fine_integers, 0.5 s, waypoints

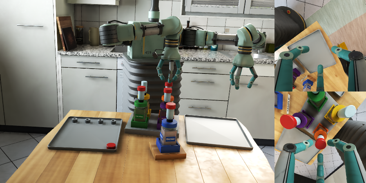R 386 -2 229, 0 0 -100, -98 18 0, 45, tips 0 -31 147, 26 15 146, -26 16 146. L 441 333 209, 0 0 -100, 27 96 0, 69, tips 0 43 147, 37 -21 146, -37 -21 146. Base. Camera 1587 -380 525, -94 18 -28, 18 98 4
38610,-159,22889,-20136,24098,-23,4518,0,-3071,14650,2637,1505,14627,-2647,1554,14618,44084,33341,20934,4219,31091,11,6916,0,4291,14665,3679,-2115,14640,-3688,-2088,14626,0,0,0

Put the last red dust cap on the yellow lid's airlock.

45699,-8896,26324,-22809,21578,-91,4651,0,-3103,14659,2704,1529,14653,-2712,1602,14681,44074,33302,20944,4217,31087,35,7012,0,4290,14670,3737,-2188,14617,-3665,-2065,14603,13,-1,0
